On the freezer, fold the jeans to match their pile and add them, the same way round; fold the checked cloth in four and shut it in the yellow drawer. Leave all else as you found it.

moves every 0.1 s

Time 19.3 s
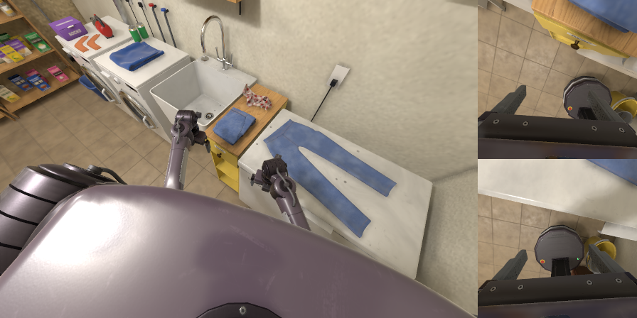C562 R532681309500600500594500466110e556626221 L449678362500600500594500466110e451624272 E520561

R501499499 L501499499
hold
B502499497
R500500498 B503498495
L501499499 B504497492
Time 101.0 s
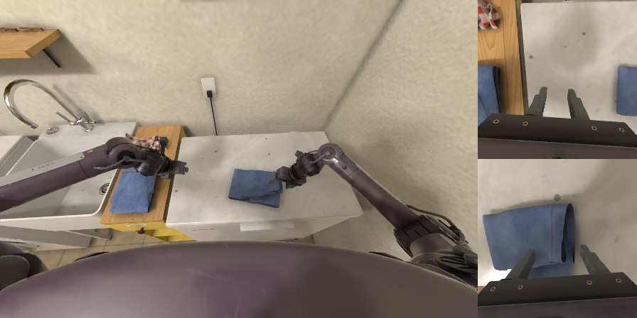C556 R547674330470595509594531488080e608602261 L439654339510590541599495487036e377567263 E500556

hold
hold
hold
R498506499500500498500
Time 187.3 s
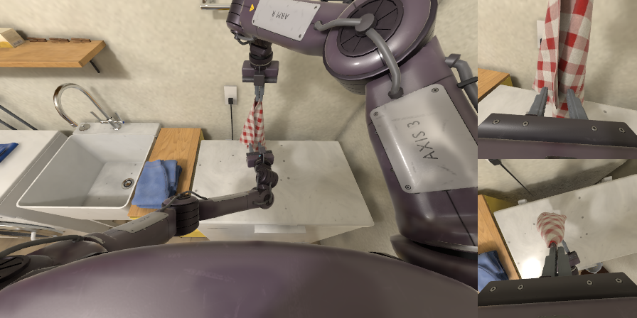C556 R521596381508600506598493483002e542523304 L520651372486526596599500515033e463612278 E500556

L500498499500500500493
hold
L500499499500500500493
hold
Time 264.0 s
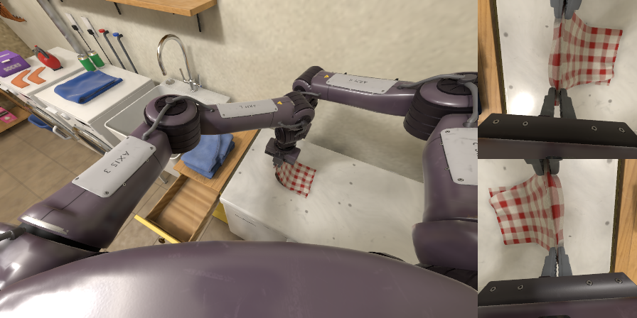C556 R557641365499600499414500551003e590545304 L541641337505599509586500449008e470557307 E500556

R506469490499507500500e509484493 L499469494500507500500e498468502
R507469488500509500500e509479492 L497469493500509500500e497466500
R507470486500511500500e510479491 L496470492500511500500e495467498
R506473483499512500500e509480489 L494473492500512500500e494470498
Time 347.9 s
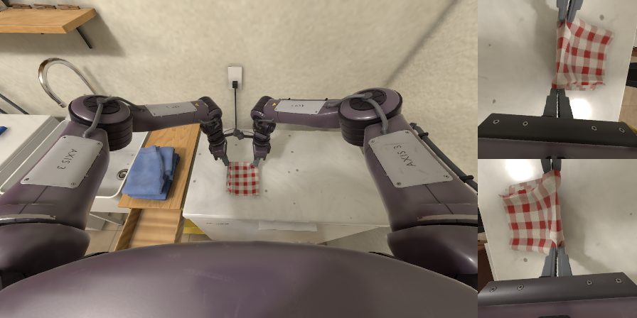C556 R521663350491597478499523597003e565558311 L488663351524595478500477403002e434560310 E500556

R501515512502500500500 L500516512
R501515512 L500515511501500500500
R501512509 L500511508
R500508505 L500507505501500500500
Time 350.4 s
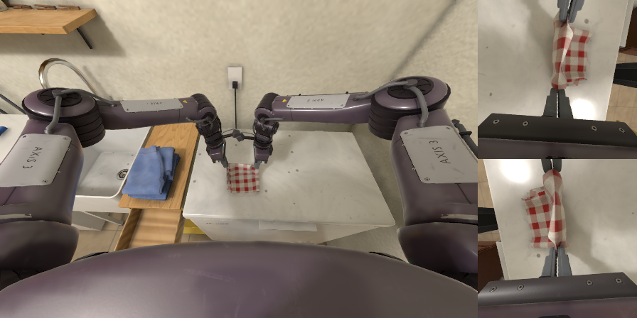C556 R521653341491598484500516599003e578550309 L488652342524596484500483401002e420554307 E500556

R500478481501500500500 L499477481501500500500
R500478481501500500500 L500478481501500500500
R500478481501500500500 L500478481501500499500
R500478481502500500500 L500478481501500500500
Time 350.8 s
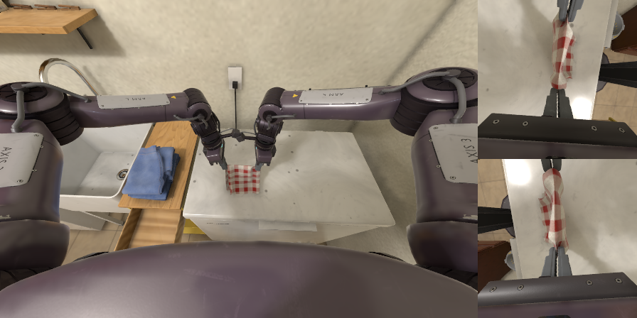C556 R520643333491599486500514599003e585545306 L487643334524596486501485401002e413550304 E500556

R500478481502500500500 L500478482502500500500
R500478481502500500500e507487495 L499478481502500500500e491488493
R499478482502500500500 L500478481502500500500
R499479483502500500500 L500479482502501500500
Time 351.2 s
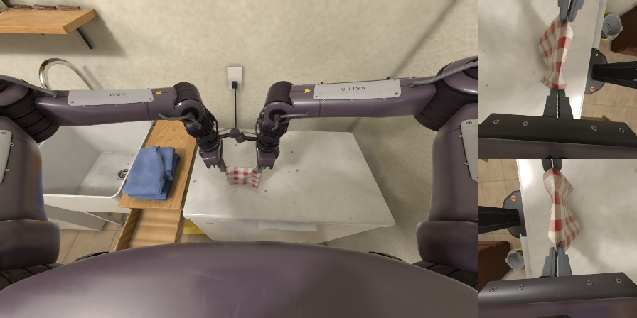C556 R520633325491599489500511599003e590539304 L487633326524596489501489401002e407545301 E500556

R500483486 L500483485502501500500
R501489490501500500500 L500489490501500500500
R500494495 L500494495
R500498498
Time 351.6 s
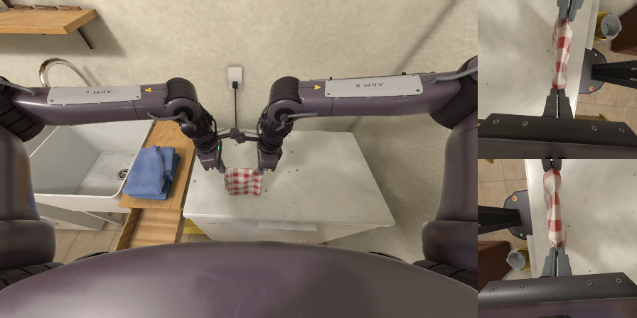C556 R520628321491599491499509600003e592537302 L487628322524597491501491400002e405543299 E500556

hold
hold
hold
hold
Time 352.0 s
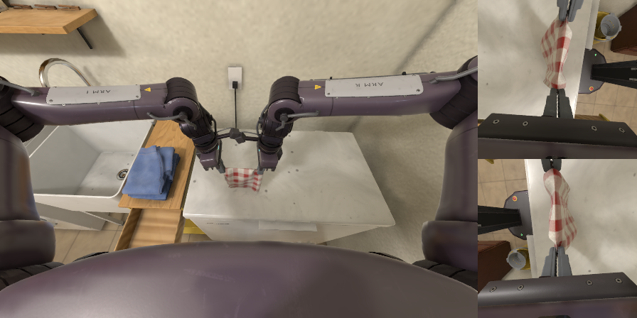C556 R520628321491599491499509600003e592537302 L487628322524597491500490400002e405543299 E500556

hold
R499500499 L501500499
hold
R500499499
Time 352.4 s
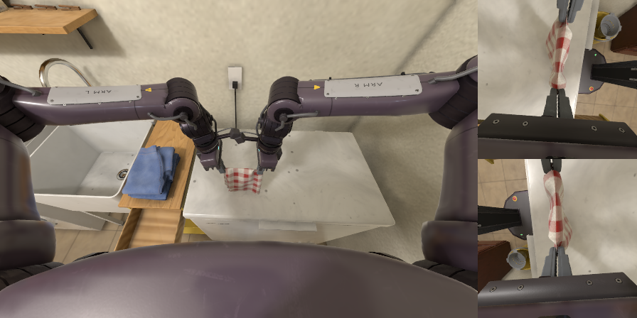C556 R520628321491599491499509600003e592537302 L487628322524597491500490400002e405543299 E500556

hold
R500499499
hold
hold
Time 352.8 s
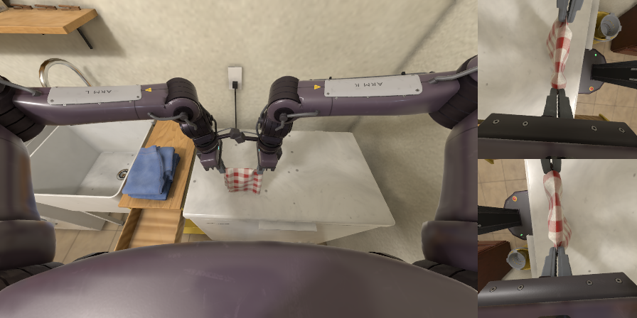C556 R520628321491599491499509600003e592537302 L487628322524597491500490400002e405543299 E500556

hold
hold
B498501500
B491505501
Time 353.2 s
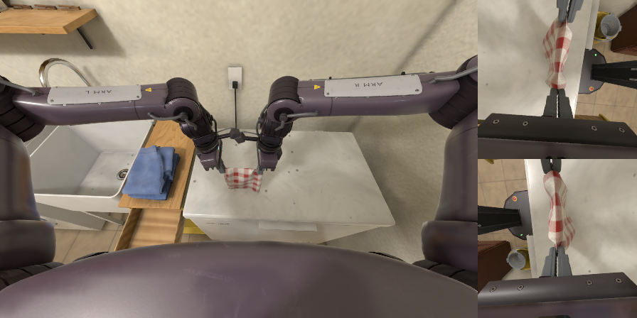C556 R520628321491599491499509600003e592537302 L487628322524597491500490400002e405543299 E500556

B479512501
B466520501
B457526501
B452529502
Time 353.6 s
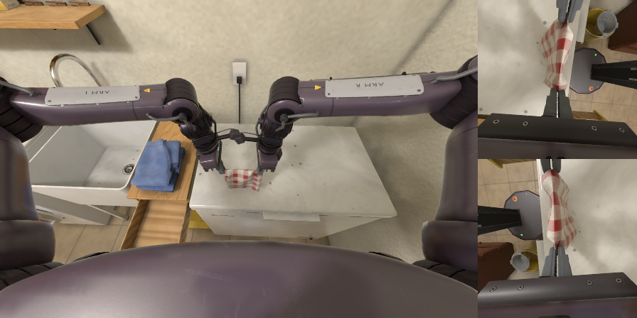C557 R519628320491599491499509600003e591537300 L487628320524597491500490400002e403542297 E500556

B451528502
B455525501
L503501503500500500500 B464521501
B476515501
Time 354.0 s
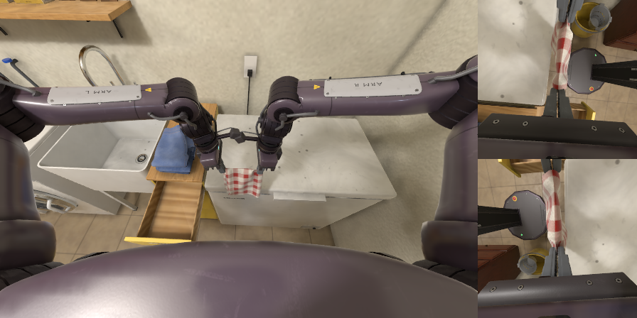C556 R521628322491599492499508600003e593537304 L488628323525597492500491400002e406543301 E500556

L503501503 B489507500
B497504500
B497510500
B493521500
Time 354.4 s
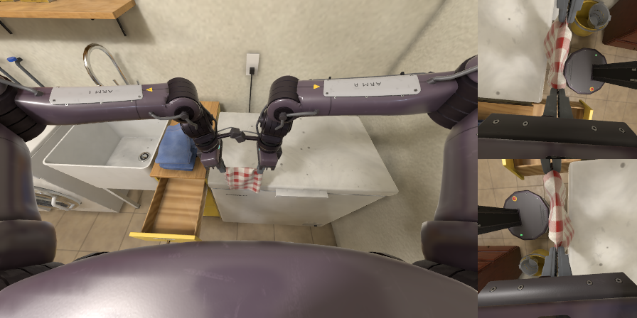C556 R520629322491599491499509600003e591537302 L487628323524597491501490400002e404543299 E500556

B488533500
B484542501
B481549501
B480553501
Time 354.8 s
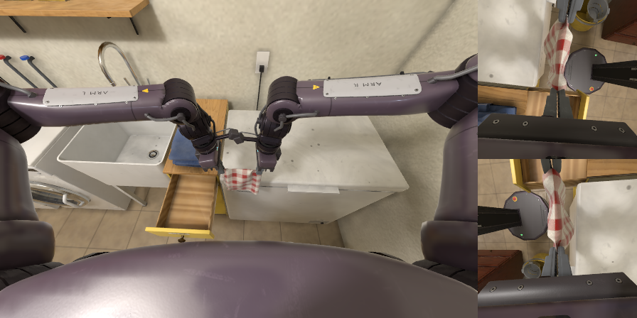C556 R519628321491599491499509600003e591537302 L487628322524597492501491400002e403543299 E500556

B479556500
B479557500
B480557500
B481555501
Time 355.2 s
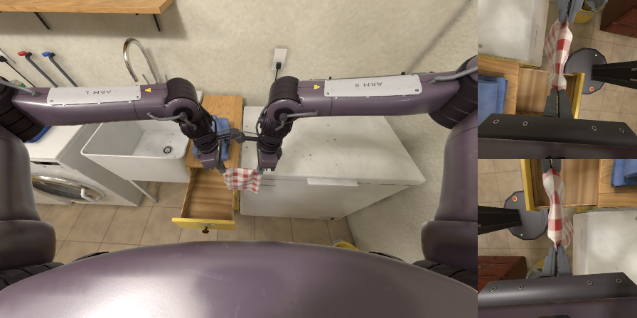C556 R520628321491599491499509600003e592537302 L487628322524597491501491400002e404543299 E500556

B481551501
B483546501
B486538500
B490529500
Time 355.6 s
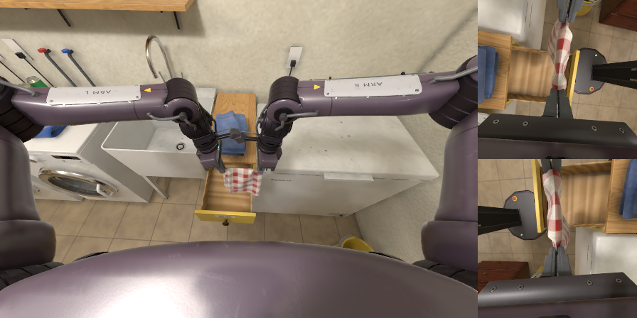C556 R521628322491599491499509600003e594537303 L488628322525597491501491400002e406543300 E500556

B493519500
B497509500
hold
hold
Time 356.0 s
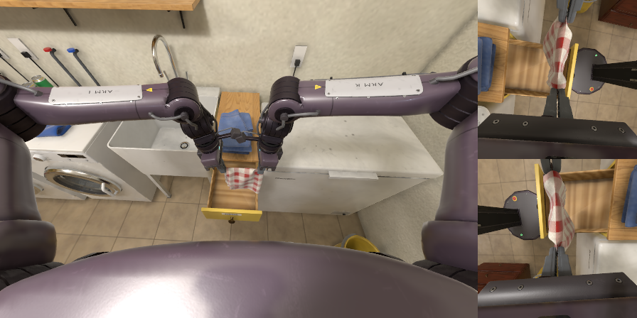C556 R521628322491599491499509600003e593537302 L488628322524597491501491400002e406543300 E500556

hold
hold
hold
hold
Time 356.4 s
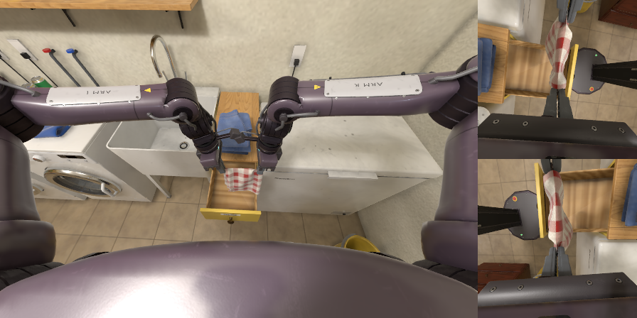C556 R520628321491599491499509600003e592537302 L487628322524597491501491400002e405543299 E500556

hold
hold
hold
hold
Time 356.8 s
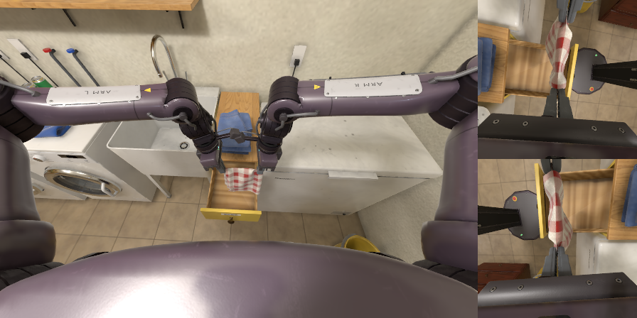C556 R520628321491599491499509600003e592537302 L487628322524597491501491400002e405543299 E500556

hold
hold
hold
hold
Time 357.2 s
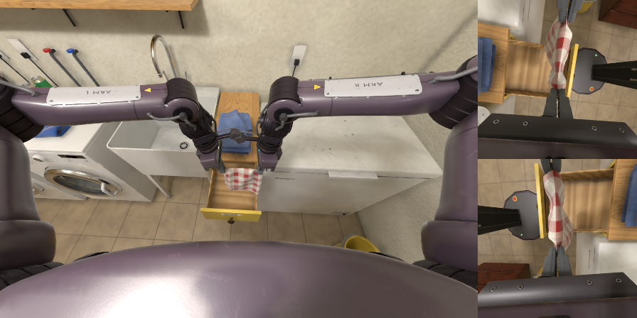C556 R520628321491599491499509600003e592537302 L487628322524597491501491400002e405543299 E500556

hold
hold
hold
R493500498 L493500498
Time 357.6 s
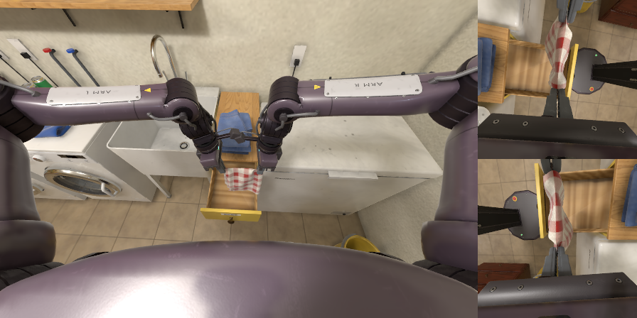C556 R520628321491599491499509600003e592537302 L487628322524597491501491400002e405543299 E500556

R486503497500501500500 L486502497500501500500
R480508495500502500500 L480508497500502500500
R477513495 L477514496
R480519495501501500500 L479519496500501500500
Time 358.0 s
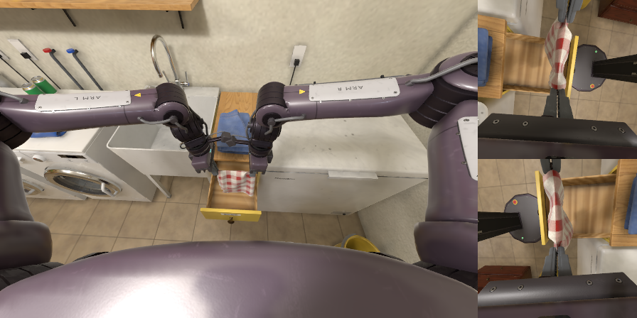C556 R512632320491599491501509600003e586540306 L480632321524597491499491400002e399545295 E500556

R485523495501501500500 L484523497
R490526496500501500500 L489525497
R493527497 L494526497
R497527498e490514504 L497528498500501500500e504510503
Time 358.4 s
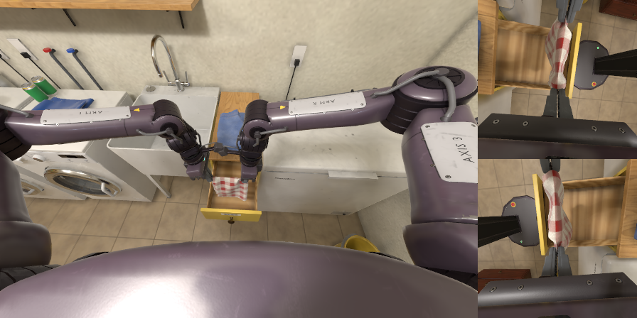C556 R507643319491599491502509600003e580546309 L474643320524597490498490400002e397550293 E500556

R500528498500501500500e493514503 L499528498
R501528497499501500500e494516503 L500528498499500500500
R501528496498500501500e494516502 L501528496
R501527493497500501500 L501527493498500501500
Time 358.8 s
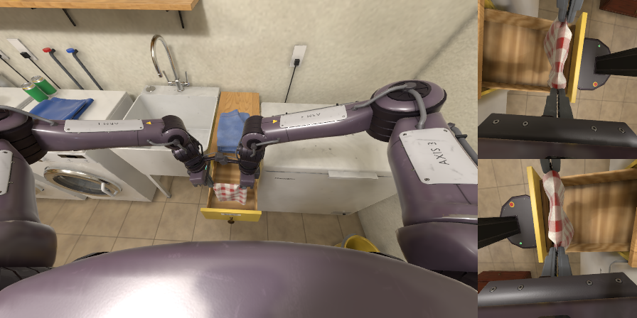C556 R507656318491599489502511599003e577553310 L474656319524596488498489401002e399555295 E500556

R501527490496500500500 L501526490496500501500
R501527487496500500500 L501526487495500500500
R500524487495500501500 L500525487495500500500
R500519489496500501500 L500520489496500500500
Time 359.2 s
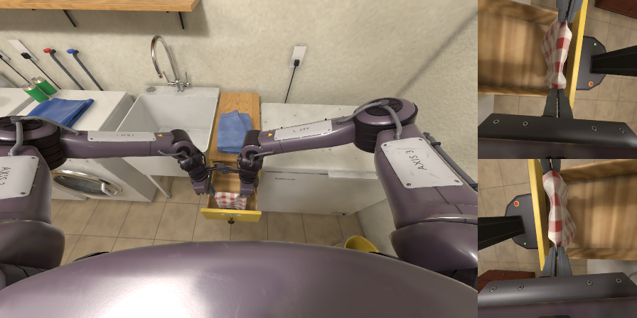C556 R506669313490598483502518598003e574562310 L474668315523596482498482402002e402562297 E500556

R501513493497500500500 L500513493497500500500
R501506496 L500506496
hold
R500499499
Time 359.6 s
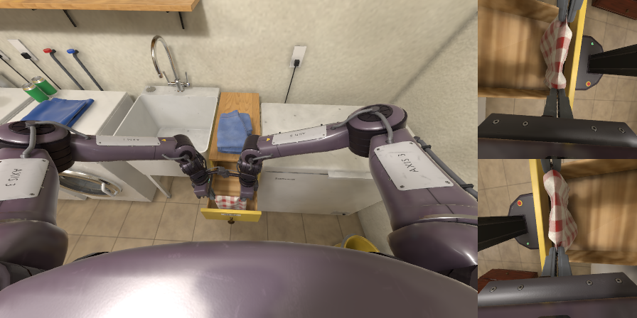C556 R506673311490597480502520598003e574564309 L474672313523595479498479402002e403564297 E500556

hold
hold
hold
R501499500 L501499500
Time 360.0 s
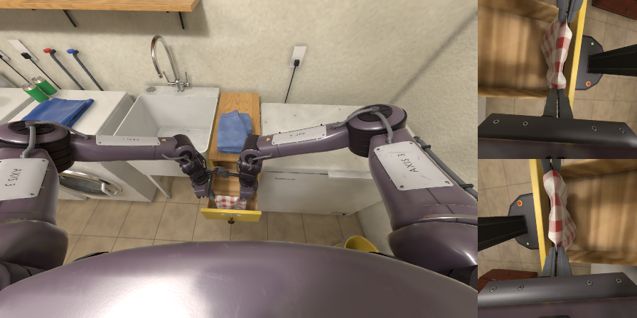C556 R506673312490597480502520598003e573564309 L474672313523595479498479402002e403564297 E500556

hold
R502499500 L501499500
hold
hold
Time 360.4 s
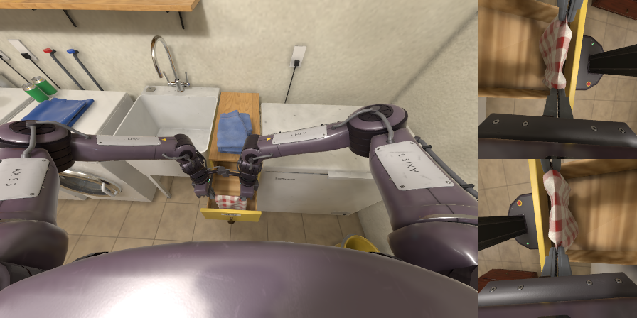C556 R507672312490598480502520598003e574564309 L474672314523595479498479402002e403564297 E500556

hold
hold
hold
hold
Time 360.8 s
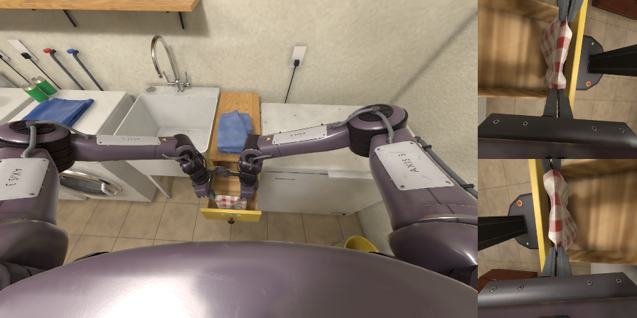C556 R507672312490598480502520598003e574564309 L474672314523595479498479402002e404564298 E500556

hold
hold
hold
hold
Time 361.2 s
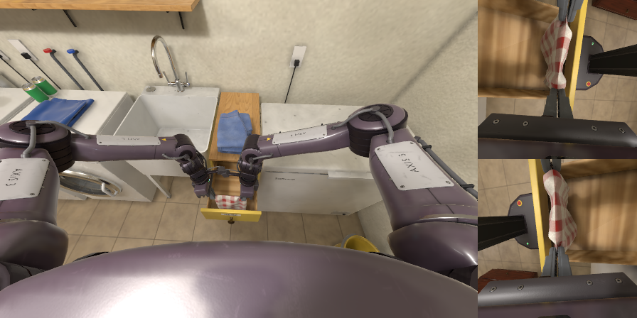C556 R507672312490598480502520598003e574564309 L474672314523595479498479402002e403564297 E500556

hold
R500504500499501500500 L501503500499500500500
R500509503498501500500 L501508502498500500500
R501510508 L501510508
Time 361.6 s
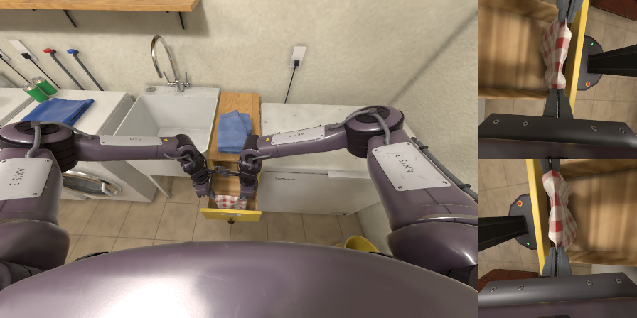C556 R507674313490597479503522598003e573565310 L474674314524595478498478403002e405565298 E500556

R501509514 L501509514
R501507517 L501507517
R502506518 L501506519
R501507518503500500500 L501507518503500500500
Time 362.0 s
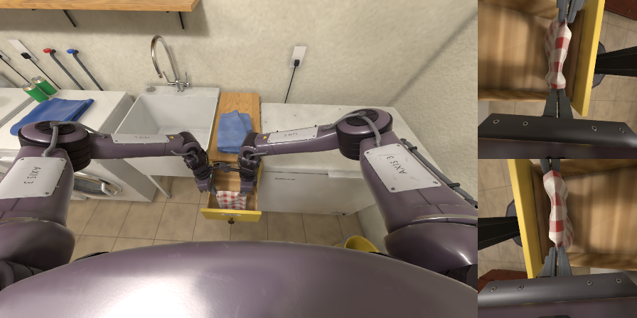C556 R507678320490597478503522597003e569567309 L474678322524595477498477403002e410567301 E500556

R501509518505500500500 L501509518505500500500
R502511517506500500500e490503502 L500511517506500500500
R501512517506500500500 L501512517506500500500e509505504
R501513517508500499500 L501513516508500500500
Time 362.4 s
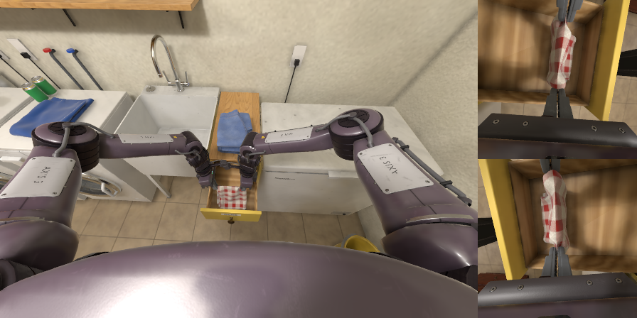C556 R507682328490599486502514599003e566568310 L474682330524596485498485401002e413569302 E500556

R501514516509500499500 L501513516509500500500
R501515514509500500500 L501515514509500500500
R501515514509500500500 L500515514509500499500
R501515513509500500500 L501516513509501499500
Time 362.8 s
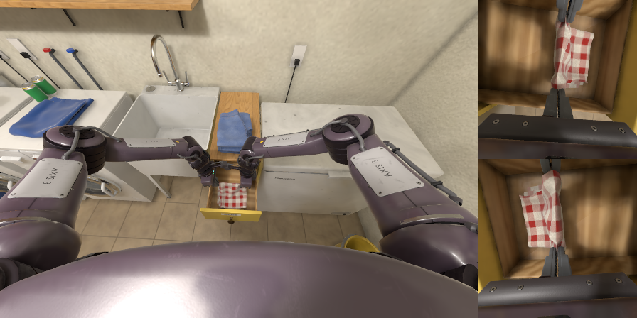C556 R507689335491600499502501600003e564571309 L474689337524597498498498400002e414572301 E500556

R501516513509501500500 L500516514509500500500
R501516513509501500500e497517495 L501516513509500500500
R501516513510500500500e498518494 L501516512510500500500
R502516513511500499500 L501516512511500500500
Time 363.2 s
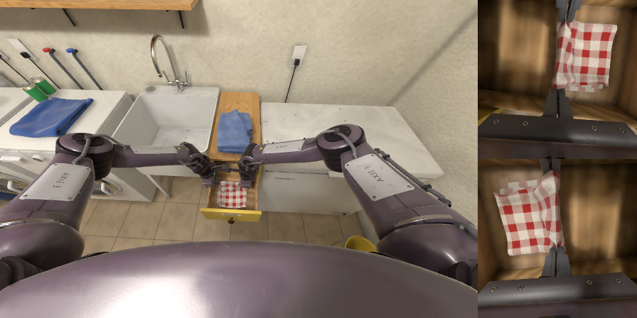C556 R507697342492599512503488599003e563578307 L474696343524596511498512401002e415577300 E500556

R501516512512500499500 L501516512512500499500
R500517511511500500500 L500516511511500499500
R500517509510500500500e498520491 L500516509510500499500
R501513507508500500500 L500513507508500500500
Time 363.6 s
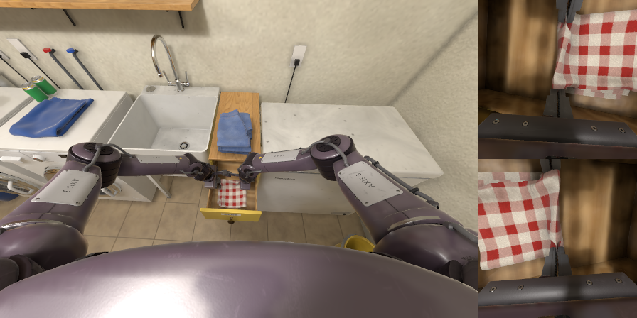C556 R507705347493596528502472596003e561584304 L475704349526593526498527404002e417583298 E500556

R502508504505500500500 L501509504505500500500
R501503502503500500500 L501504501503500500500
hold
hold
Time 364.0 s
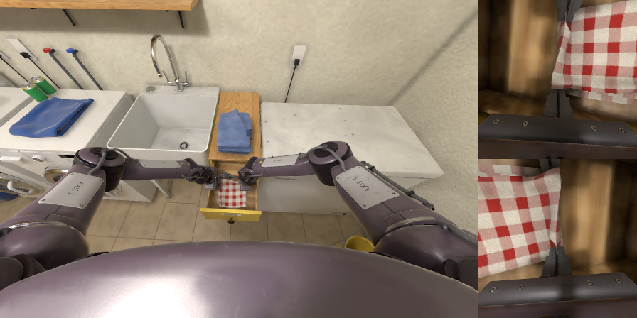C556 R508707349493594533502467594003e561587303 L475707350526592531498532405002e417585298 E500556

hold
R500499499500500500523 L501499500500500500524
R501499500
R501499500501500500500 L501498500501500500500
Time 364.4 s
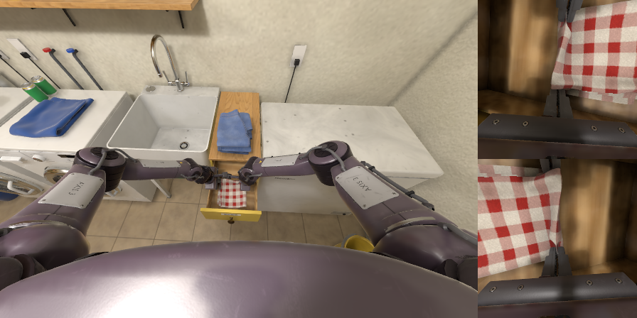C556 R508707349493594533502467594003e561587303 L475707350526592531498532405008e418585298 E500556

R501497500502500500500 L500497500502500500500
R500496500502500500500 L500496500502500500500
R500494500502500500500 L501494500502500500500
R501491500503500500500 L501490500503500500500e498494502
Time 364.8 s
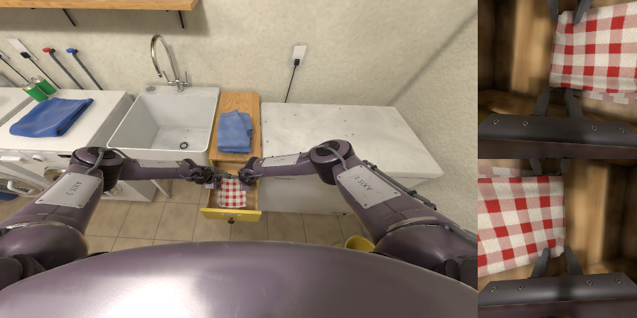C556 R507705349493593536502464593026e561586304 L475705351526591533498535406026e417585297 E500556

R501487500 L500486501503500500500e496491502
R501482500501500500500 L500482500e494489502
R500477499 L500478498
R500473495 L500473496499500500500
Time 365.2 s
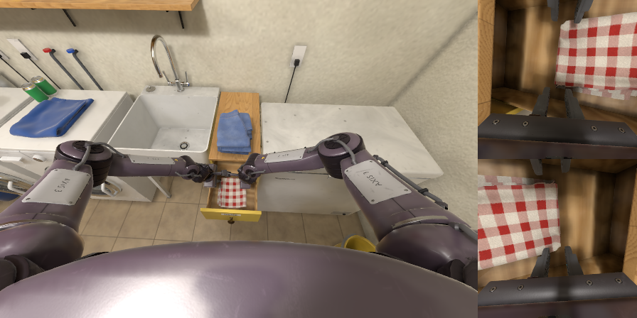C556 R507697349493593537502463593026e565581305 L475697350526590535498537407026e413580298 E500556

R501469491498500500500 L500469491498500500500
R500466486497500500500 L500466486497500500500
R501465482496500500500e513480505 L500464481496500500500e485478498
R500465477495500500500e512480504 L500464477495500501500e486477498
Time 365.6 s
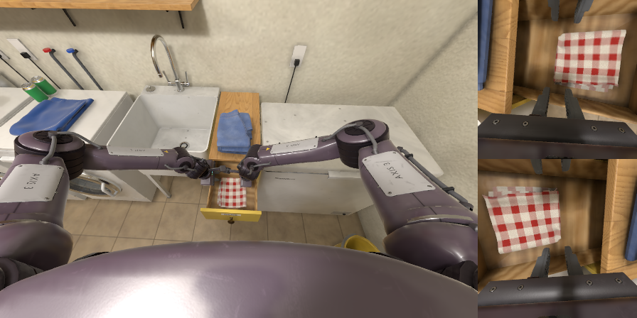C556 R508682343493594533502467595026e572573308 L474681344526592531498532405026e405570297 E500556

R500466474495500500500e512482502 L500466474495500501500e486480496
R500471474496500500500e510486501 L500471474496500500500e487484494
R500477476e507491500 L500477476497500500500
R500487485499500500500e503495500 L500487485
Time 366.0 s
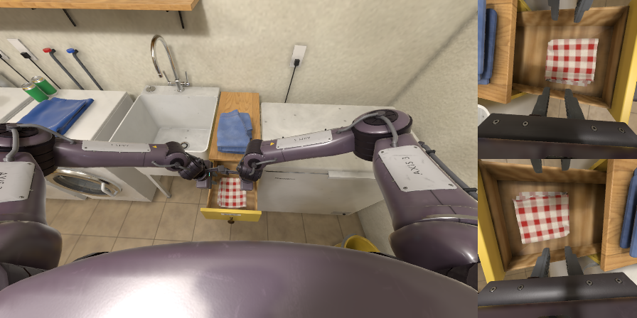C556 R507671332492596528502472596026e577566308 L474670334525593526498527404026e398563294 E500556

hold
R501500499
hold
R501499499500500500540 L501499498500500500474
